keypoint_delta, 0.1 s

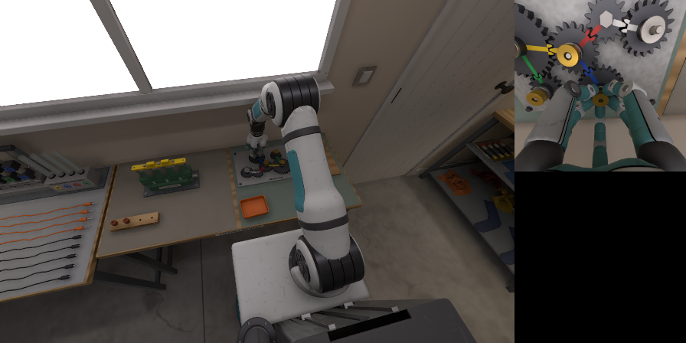R 0 805 660, 0 100 2, -68 -2 73, 20, tips 0 -18 147, 18 -6 146, 11 15 146, -11 14 146, -17 -5 146. Base. Head -12 56. Camera 854, 0 83 56, 100 0 0

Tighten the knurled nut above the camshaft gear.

R500500500478500506517500494t500515492i482506489m490485490r511486490l517502490 B500500500 E499500
